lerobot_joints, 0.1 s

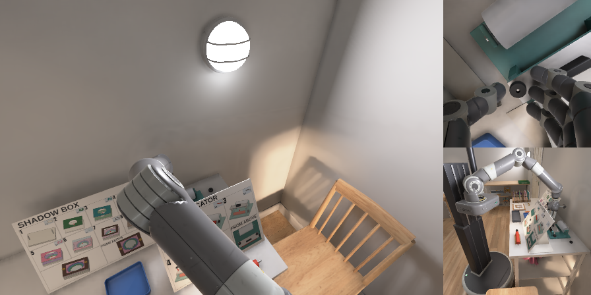R joints -55 61 -31 80 21 59 96, 584 376 98, -1 0 -100, -15 -99 0, 32, tips 0 -29 176, 30 27 178, 0 27 178, -30 26 178. Torso joints 857. Base. Camera 25 155 937, 77 -1 -64, -1 -100 0
{"j1.pos": -55.2, "j2.pos": 60.6, "j3.pos": -31.4, "j4.pos": 79.5, "j5.pos": 20.7, "j6.pos": 58.9, "j7.pos": 96.2, "grip.pos": 21, "thumb_x.pos": 0.0, "thumb_y.pos": -28.7, "thumb_z.pos": 176.2, "index_x.pos": 30.3, "index_y.pos": 26.5, "index_z.pos": 178.2, "middle_x.pos": 0.0, "middle_y.pos": 26.8, "middle_z.pos": 178.1, "ring_x.pos": -30.3, "ring_y.pos": 26.2, "ring_z.pos": 178.1, "t1.pos": 857.3, "forward.pos": 0.0, "left.pos": 0.0, "turn_left.pos": 0.0}

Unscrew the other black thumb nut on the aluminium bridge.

{"j1.pos": -59.1, "j2.pos": 63.0, "j3.pos": -37.8, "j4.pos": 79.8, "j5.pos": 27.1, "j6.pos": 61.0, "j7.pos": 118.5, "grip.pos": 21, "thumb_x.pos": 0.0, "thumb_y.pos": -28.2, "thumb_z.pos": 175.5, "index_x.pos": 30.3, "index_y.pos": 26.4, "index_z.pos": 178.2, "middle_x.pos": 0.0, "middle_y.pos": 27.2, "middle_z.pos": 178.0, "ring_x.pos": -30.3, "ring_y.pos": 26.1, "ring_z.pos": 177.8, "t1.pos": 857.3, "forward.pos": 0.1, "left.pos": 0.0, "turn_left.pos": 0.0}
